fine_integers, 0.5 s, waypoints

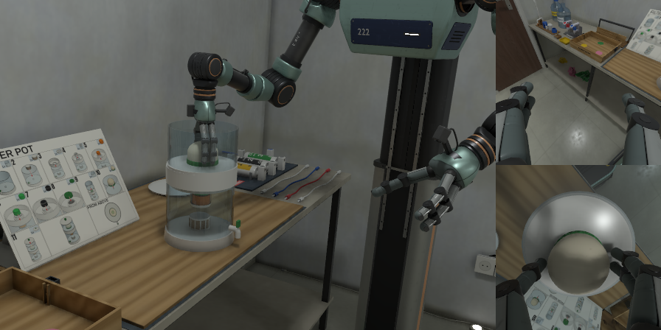R 451 -339 258, 0 0 -100, 46 89 0, 95, tips 0 -57 145, 12 55 147, -12 55 147. L 565 294 317, 71 -44 -55, -54 -84 -2, 126, tips 0 75 145, 12 -74 147, -12 -74 147. Base. Camera 1351 649 597, -71 -65 -27, -68 73 5
45064,-33942,25818,-7372,-30527,-3,9482,0,-5658,14546,1151,5537,14663,-1152,5530,14682,56483,29433,31718,24564,-7316,13399,12610,0,7514,14544,1151,-7408,14653,-1152,-7408,14653,0,0,0

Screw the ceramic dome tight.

45051,-33987,25834,351,-31383,0,9518,0,-5683,14542,1151,5584,14653,-1152,5567,14677,56485,29438,31716,24564,-7325,13414,12610,0,7516,14544,1151,-7410,14652,-1152,-7410,14652,-2,3,-1
